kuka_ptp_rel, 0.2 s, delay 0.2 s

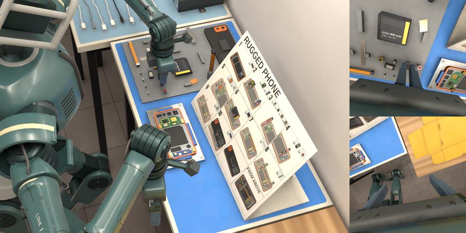R joints 104 81 -73 128 -68 113 -128, 300 -328 253, 0 0 -100, 0 -100 0, 110. L joints 74 52 -84 117 78 -88 73, 395 200 38, 0 0 -100, 16 -99 0, 9. Torso joints 341. Base. Camera 233 -949 1360, 11 60 -79, 99 -14 2

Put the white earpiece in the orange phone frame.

R: PTP_REL {A1 0.00, A2 -0.04, A3 0.00, A4 0.11, A5 0.01, A6 -0.03, A7 0.13}
L: PTP_REL {A1 0.96, A2 -7.60, A3 -1.30, A4 -0.40, A5 -0.27, A6 -0.88, A7 7.20}
L: GRIP(6.5)
